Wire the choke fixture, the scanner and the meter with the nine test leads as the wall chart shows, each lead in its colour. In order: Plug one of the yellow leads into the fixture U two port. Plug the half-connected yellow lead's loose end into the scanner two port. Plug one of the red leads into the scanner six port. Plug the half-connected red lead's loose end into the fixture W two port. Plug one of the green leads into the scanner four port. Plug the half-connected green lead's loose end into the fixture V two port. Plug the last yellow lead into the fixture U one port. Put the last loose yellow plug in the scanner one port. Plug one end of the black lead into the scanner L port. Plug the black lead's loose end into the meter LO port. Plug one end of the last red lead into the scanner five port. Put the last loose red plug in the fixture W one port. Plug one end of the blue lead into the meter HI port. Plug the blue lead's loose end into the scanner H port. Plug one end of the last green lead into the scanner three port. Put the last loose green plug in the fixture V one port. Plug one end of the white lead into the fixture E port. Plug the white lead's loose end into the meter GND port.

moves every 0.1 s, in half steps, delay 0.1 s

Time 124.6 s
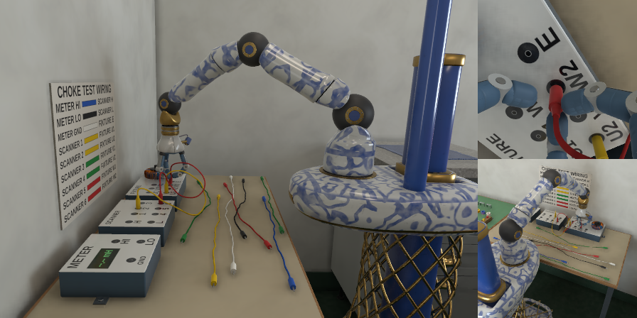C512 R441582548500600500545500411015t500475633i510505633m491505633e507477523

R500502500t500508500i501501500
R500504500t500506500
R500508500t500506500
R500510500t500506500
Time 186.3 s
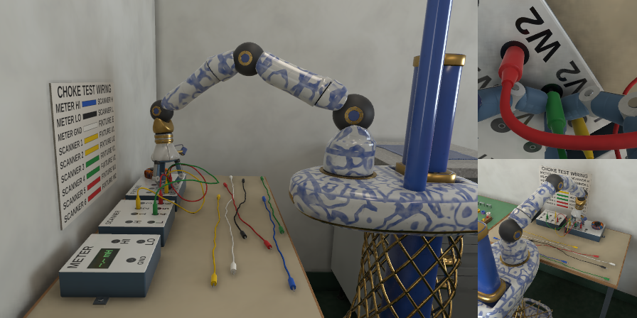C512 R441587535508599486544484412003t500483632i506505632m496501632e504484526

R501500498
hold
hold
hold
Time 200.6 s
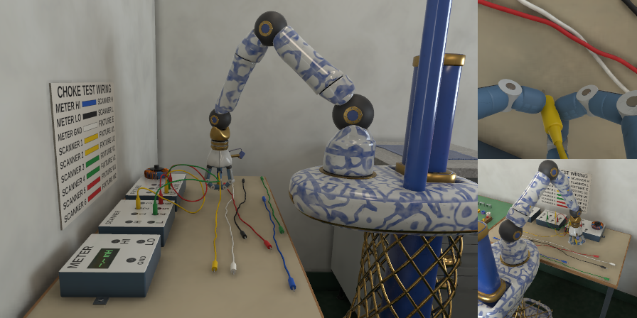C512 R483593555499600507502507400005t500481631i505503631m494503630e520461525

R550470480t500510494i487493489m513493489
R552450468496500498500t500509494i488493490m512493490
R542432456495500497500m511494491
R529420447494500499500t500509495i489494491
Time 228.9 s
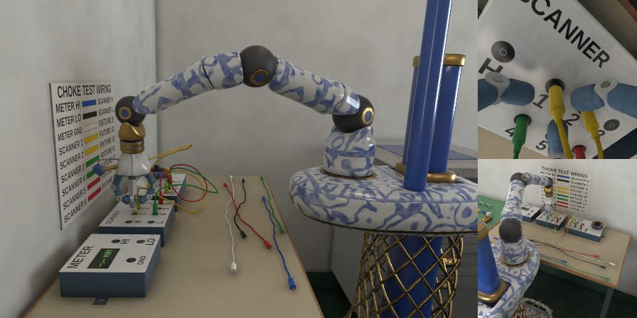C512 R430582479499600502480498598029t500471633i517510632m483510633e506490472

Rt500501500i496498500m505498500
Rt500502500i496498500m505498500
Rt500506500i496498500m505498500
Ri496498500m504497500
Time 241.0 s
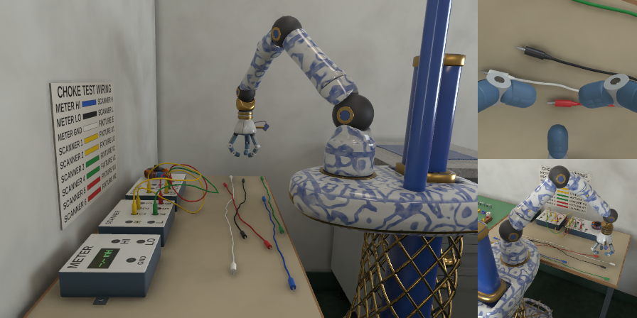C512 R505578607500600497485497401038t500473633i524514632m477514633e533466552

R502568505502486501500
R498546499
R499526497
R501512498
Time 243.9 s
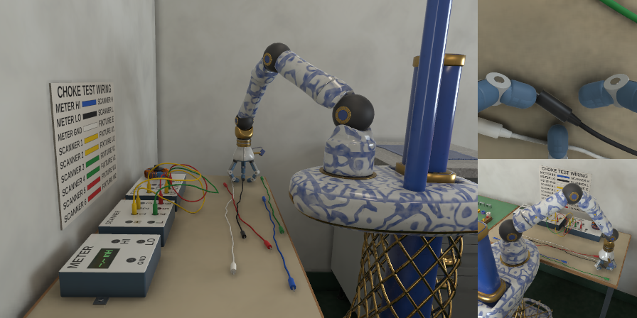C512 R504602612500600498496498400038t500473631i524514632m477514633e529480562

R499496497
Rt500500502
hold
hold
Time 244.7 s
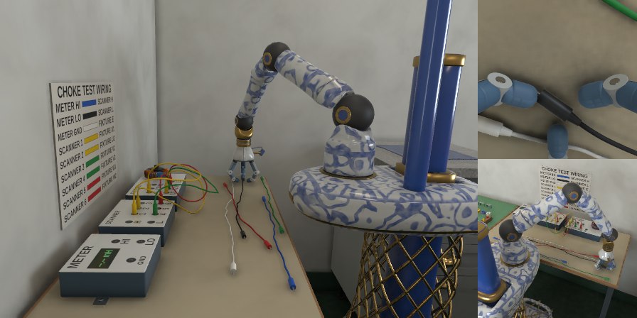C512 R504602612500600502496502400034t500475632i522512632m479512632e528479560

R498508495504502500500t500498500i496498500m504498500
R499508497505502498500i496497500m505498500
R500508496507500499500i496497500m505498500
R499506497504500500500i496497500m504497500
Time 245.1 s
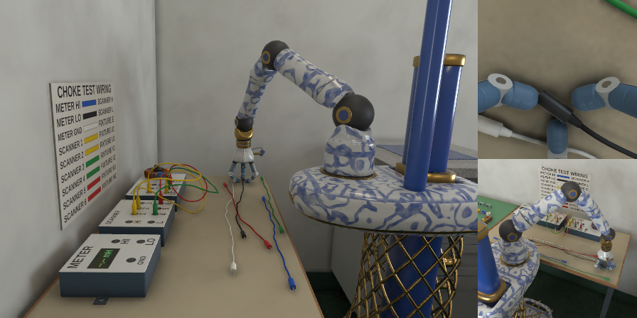C512 R503602612500600507495507400027t500474631i517510633m484510633e527478558

Ri495498500m504497500
R500506500t500500502i495498500m504497500
Ri495498500m505497500
Ri501500500m505497500
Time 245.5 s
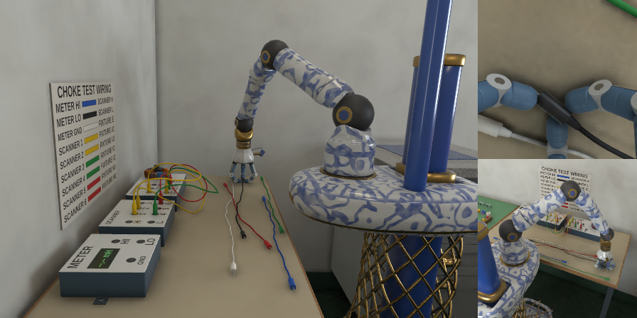C512 R503602612500600508495508400020t500474630i513508633m488506633e527478558

R499504497m505497500
R499496497t500501502i498499499m501500499
R501486498i496498498
R500478500m499501498
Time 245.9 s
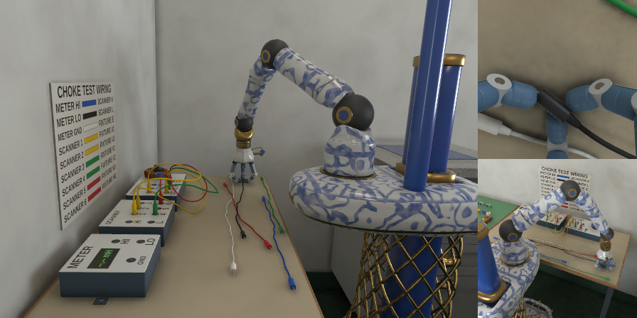C512 R503601611500600507495507400019t500474632i513508633m490506633e527477558

R500476500i498499499
R500486500
hold
hold
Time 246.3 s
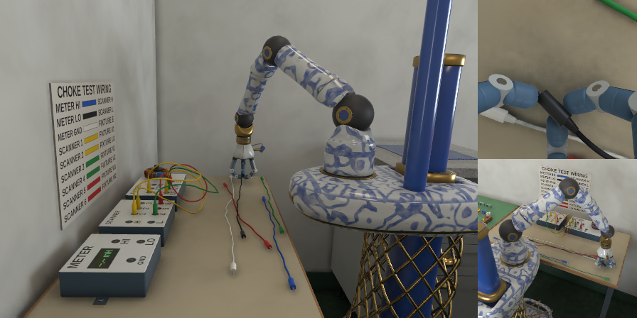C512 R503598611500600507495507400019t500474633i512507633m489506632e528475557

Rm501500500
hold
R500498500t500503498i496498498m503498498
R500494500t500509495i489494493m511494493
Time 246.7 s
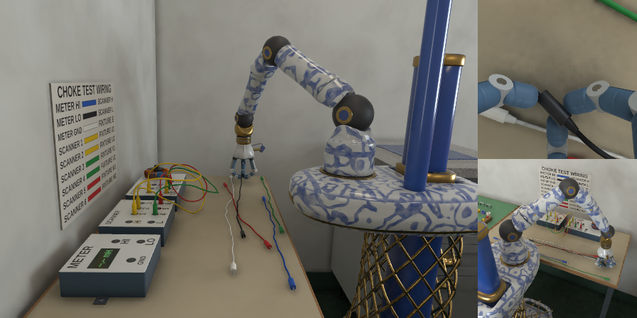C512 R503598611500600507495507400019t500475632i512507633m489506633e528475557

R500492500t500515491i481489485m518490485
R500492500t500517489i478488479m522488479
R500490500t500516489i480489481m520490482
R500490500t500517490i479488481m520489481
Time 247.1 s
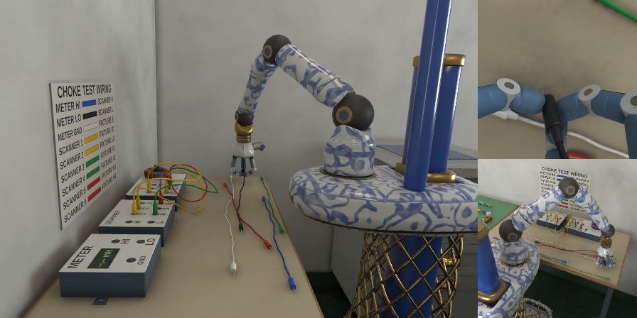C512 R503596612500600507495507400006t500481629i507503629m495502628e528474556

R500490500
R500490500t500517490m521489481
R500492500t500517489
Rt500514491i483490484m517491484
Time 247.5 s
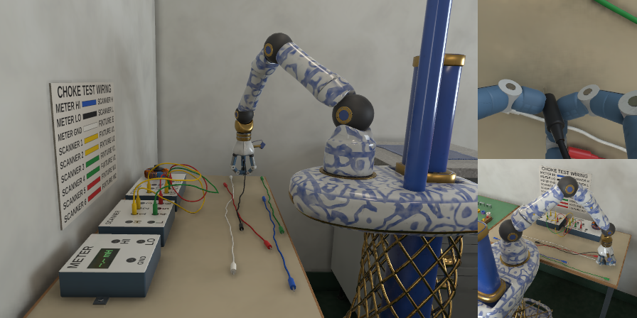C512 R503594612500600507495507400005t500481631i506504631m495502630e529473556

R500498500t500512492i485491486m515492486
hold
hold
hold
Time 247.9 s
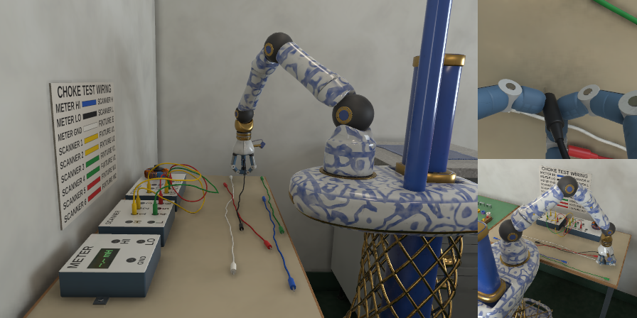C512 R503594612500600507495507400005t500481631i506504631m495502631e529473555

R501492494t500511493i486492488m514493488
R501480485t500509494i488493490m512494490
R498460472t500508495i489494492m510495492
R497444461i490494493m509496493
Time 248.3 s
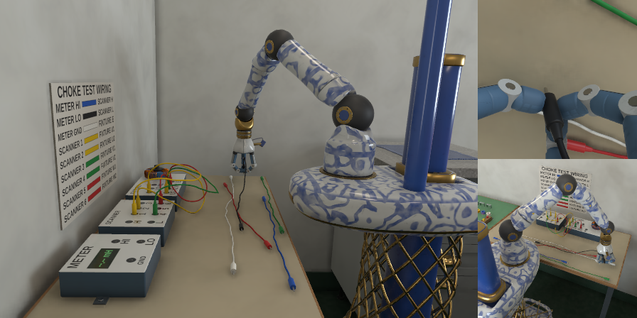C512 R503589608500600507495507400005t500481631i506504631m495502631e530468552

R498428450498498499500
R498418441496494498500i490494492m510495492
R497416436495494497500t500509494i489494491m511495491e525444437
R493418434495494497500
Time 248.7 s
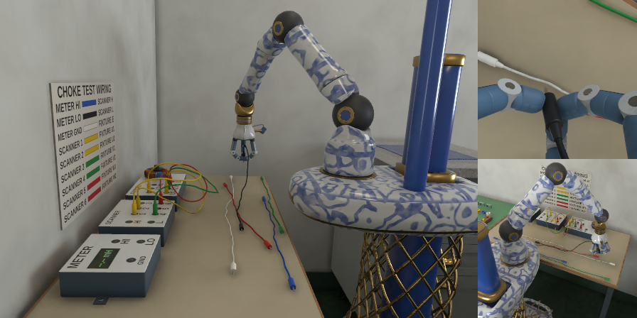C512 R503572596500600506498506400005t500481631i506504631m495502631e535455539

R488426427495492497500
R482436419496490496500m510495491
R473450410496490496500m510495492
R466466407493490496500
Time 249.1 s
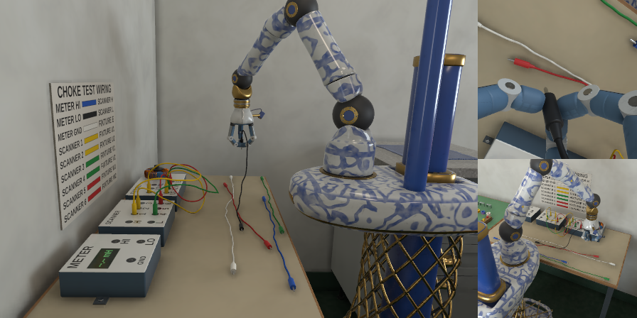C512 R498558578502600504505504400005t500481631i506504631m495502631e542446527

R462480407493488496500i490494492
R458490405493488496500
R455496403493488496500t500507496i491495494m508496494
R454498405494488499500t500506496i493496495m507497495
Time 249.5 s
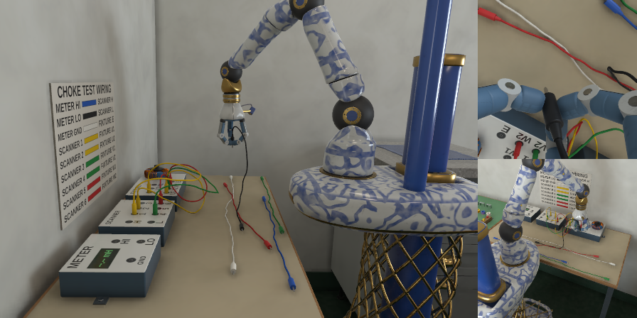C512 R489555557504600500514499401005t500480631i506504631m495502631e542445519

R456500406494488499500t500507496i492495494m508496494
R456500406492488498500t500506496i493496495m507497495
R454500405492488498500m506497495
R454500405494488499500e479508471
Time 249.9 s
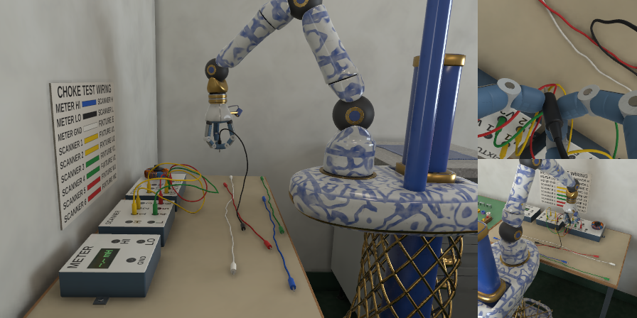C512 R479555535505600496523494403005t500480631i506504631m495502631e539445514

R456500406494488499500m507497495
R456500406494488499500m506497495
R455500408494488499500m507497495
R456500406493488501500
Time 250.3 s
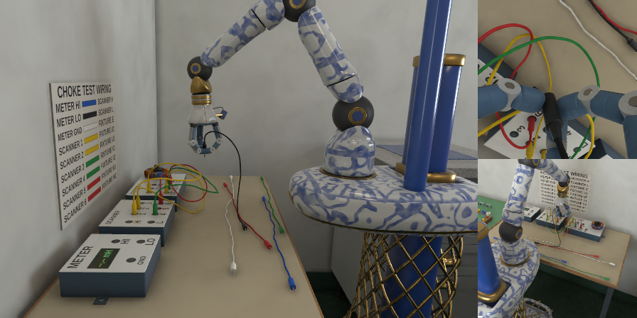C512 R469555514507599492532490406006t500480631i506504631m495502631e533448508

R455500403493488501500t500507497i491495494m509496494
R454498405493488501500t500508496i490494493m510495493
R456500406494490499500t500508497i491495494m509496494
R456500406494490499500t500509496i489494493m510495493
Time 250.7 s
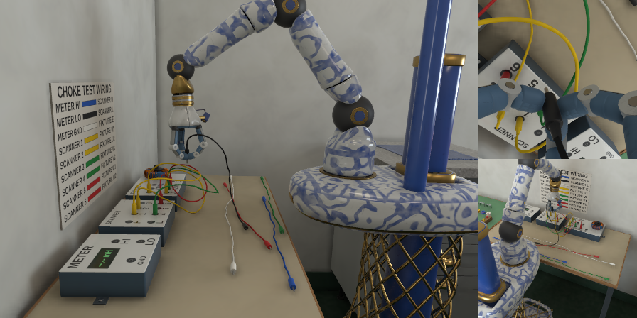C512 R459555493509599488540486410005t500481632i506504631m495502631e526453503

R454502405493490501500t500510495i488493491m512494491
R456508406495490502500e463538461
R456526409495492502500t500510494i487492490e460546460
R461546418495492502500m513493490e457552465
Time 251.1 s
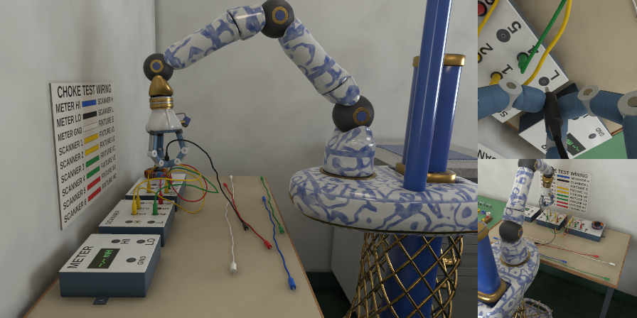C512 R449557472510598485547482414005t500481633i506504632m495502632e517463495

R470568440495492502500
R481586461495494502500
R489586481
R496574496499498502500
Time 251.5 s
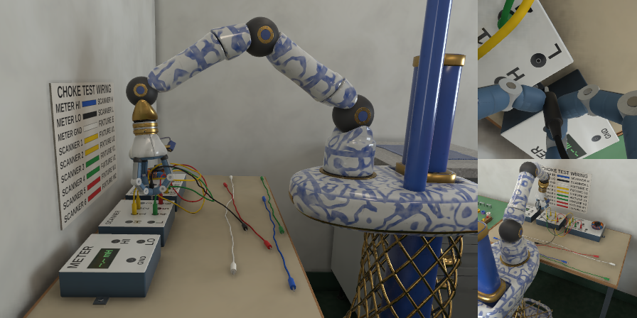C512 R445575462511598483551480416005t500481633i506504632m495502632e508475490

R499550502
R501528503499500502500
R502512501t500509495i488493492m511494492
Rt500508496i490494494m509495494
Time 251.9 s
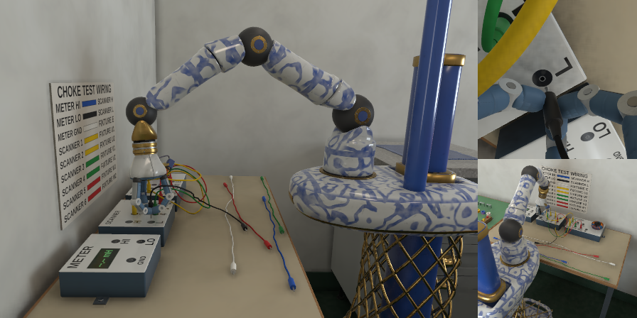C512 R445582462511598483551480417005t500481633i506504632m495502632e506478490

Ri490494493
R499500502t500509495m510495493
hold
R499502502
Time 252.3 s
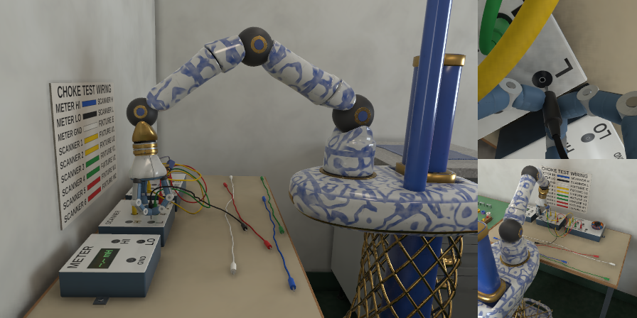C512 R445582462511598483551480417005t500481633i506504633m495502632e506478490

R500506504
R499506506
R499506506
R498508504
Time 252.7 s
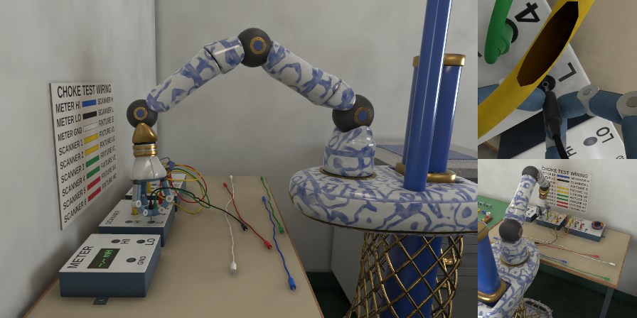C512 R444584463510598483551480417005t500481633i506504633m495502632e505479491

R500508500
R500508500
R500508500
R500508500
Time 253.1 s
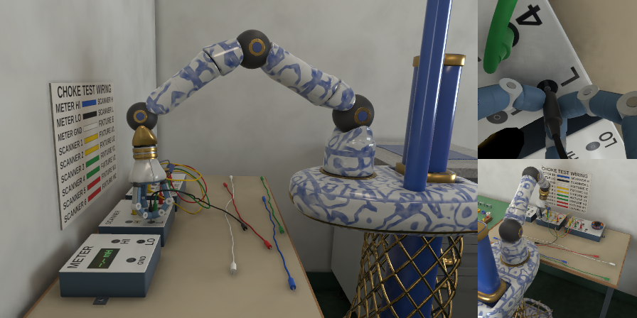C512 R444585463511598483551480417005t500481633i506504633m495502632e505480491

R500510500t500510494i488493491m511495491
R502512501i487492490m513494490
R501512503t500511494i486491489m514493489
R500512500
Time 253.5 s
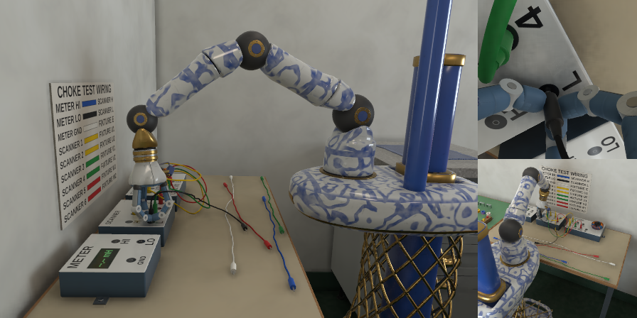C512 R444587463510598483551480417004t500482632i506504633m495502632e504481491

R500512500
R500498500
hold
hold
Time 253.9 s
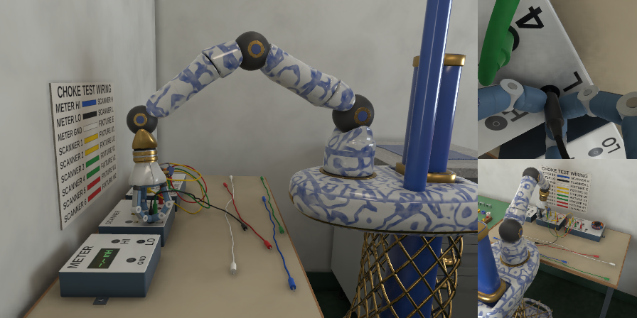C512 R444587463510598483551480417004t500482632i506504633m495502633e504481491

hold
hold
hold
Rt500509495i488492490m512494491
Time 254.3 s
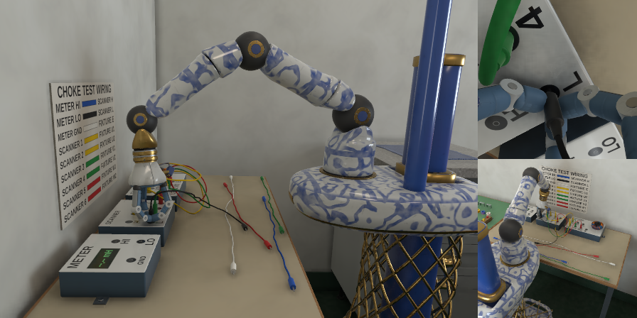C512 R444587463510598483551480417004t500482633i506504633m495502633e504481491

Rt500508496i490493492m510495492
hold
hold
hold
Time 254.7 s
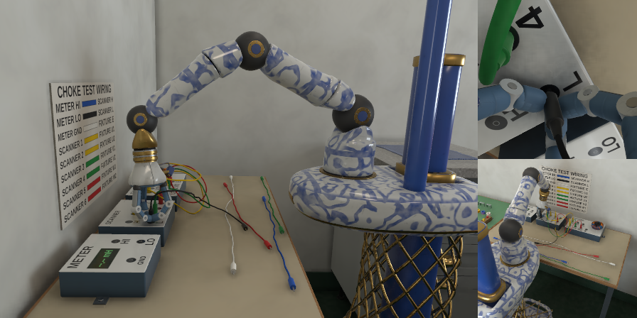C512 R444587463510598483551480417004t500482633i506504633m495502633e504481491

hold
hold
Rt500506497i493495494m507498495
Rt500502498i503501497m497503498
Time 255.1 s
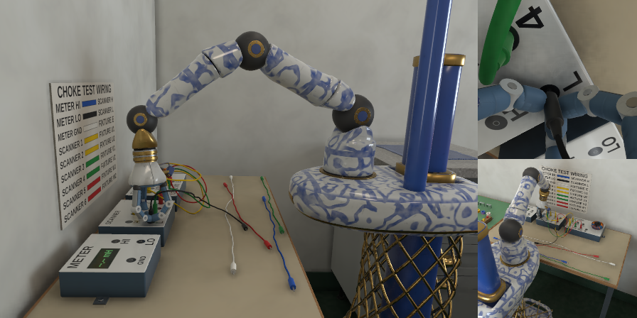C512 R444587463510598483551480417005t500482633i506504633m495502633e504481491

Rt500499500i510505499m489508500
R502500501t500498500i512505499m488508500
Ri512505500
Rt500498500i506503500
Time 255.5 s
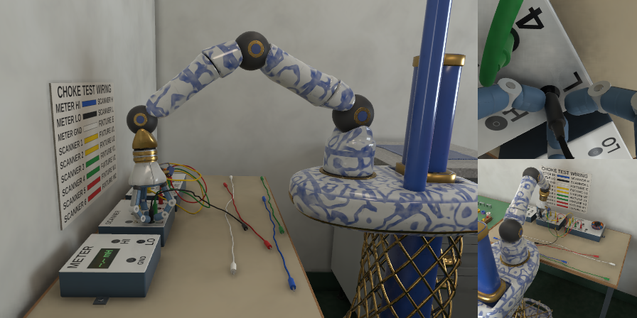C512 R444587463511598483551480417022t500480633i517509632m484509632e504481491

Ri501501501
hold
hold
Rt500501500
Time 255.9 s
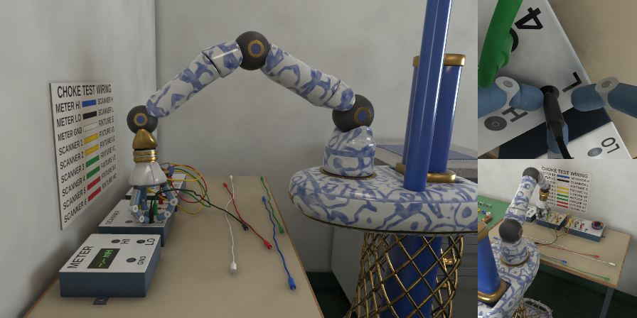C512 R444587463511598483551480417025t500479632i518510633m483510633e504481491

R498498504503500504500
R498494508510500507500
R500486509515500510500
R500480504517500511500
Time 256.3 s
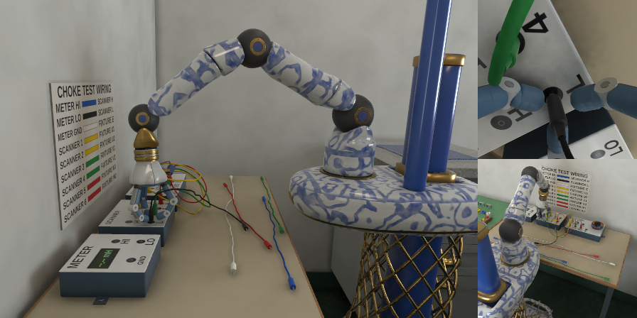C512 R444586465506599489552488416025t500480632i518510633m482510633e506478488

R501478503515500510500
R500478500513500509500t500501500i498499500m501499500
R501484498511500505500t500505500i495497500m504497500
hold
